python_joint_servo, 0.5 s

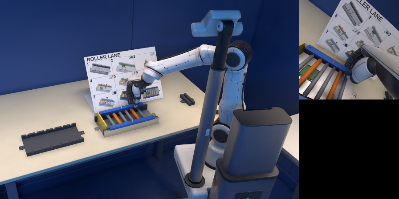R joints -47 -2 125 -44 32 50, 443 356 60, -2 3 -100, 96 29 -1, 17, tips 21 46 177, 34 84 178, 9 84 178, -15 61 79, -31 59 72. Torso joints 421. Base. Camera -1006 612 1054, 81 -19 -55, -18 -98 7
arm.servo_j([-0.824, -0.032, 2.187, -0.772, 0.565, 0.880])
arm.gripper.move(0.017)
arm.move_thumb(0.021, 0.046, 0.177)
arm.move_index(0.034, 0.084, 0.178)
arm.move_middle(0.009, 0.084, 0.178)
arm.move_ring(-0.015, 0.061, 0.079)
arm.move_little(-0.031, 0.059, 0.072)
torso.move(0.421)
base.move(0.000, 0.000, 0.000)

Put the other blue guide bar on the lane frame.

arm.servo_j([-0.822, -0.032, 2.187, -0.769, 0.563, 0.878])
arm.gripper.move(0.031)
arm.move_thumb(0.021, 0.038, 0.177)
arm.move_index(0.034, 0.094, 0.178)
arm.move_middle(0.009, 0.094, 0.178)
arm.move_ring(-0.015, 0.058, 0.083)
arm.move_little(-0.030, 0.057, 0.076)
